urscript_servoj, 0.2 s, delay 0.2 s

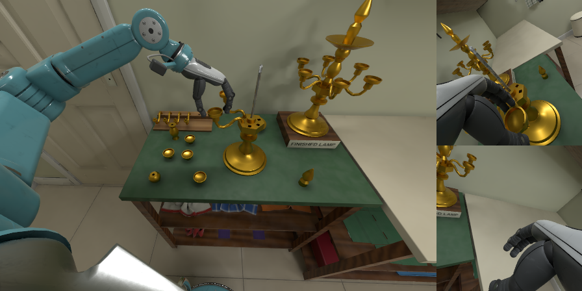R joints 126 76 -83 127 80 -95 75, 455 -332 295, 5 12 -99, 91 -41 0, 52, tips 15 13 124, 24 80 125, 6 80 125. L joints 95 60 -67 105 103 -67 -4, 515 207 233, -5 -14 -99, -63 77 -8, 50, tips 16 -14 125, 24 -79 126, 7 -79 126. Torso joints 235. Base. Camera 171 34 490, 63 30 -72, 43 -90 0
servoj([2.1976, 1.3228, -1.4520, 2.2215, 1.3885, -1.6545, 1.3119]) # right
rq_move(116) # right
set_thumb([0.015, 0.013, 0.124]) # right
set_index([0.024, 0.080, 0.125]) # right
set_middle([0.006, 0.080, 0.125]) # right
servoj([1.6644, 1.0496, -1.1681, 1.8302, 1.7923, -1.1765, -0.0727]) # left
rq_move(123) # left
set_thumb([0.016, -0.014, 0.125]) # left
set_index([0.024, -0.079, 0.126]) # left
set_middle([0.007, -0.079, 0.126]) # left
set_torso([0.235])
set_base([0.000, 0.000, 0.0000])

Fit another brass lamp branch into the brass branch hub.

set_index([0.024, 0.081, 0.125]) # right
servoj([1.6736, 1.0488, -1.1626, 1.8264, 1.7989, -1.1886, -0.0711]) # left
rq_move(105) # left
set_thumb([0.016, -0.010, 0.125]) # left
set_index([0.024, -0.082, 0.126]) # left
set_middle([0.007, -0.082, 0.126]) # left
set_base([0.000, 0.000, 0.0001])
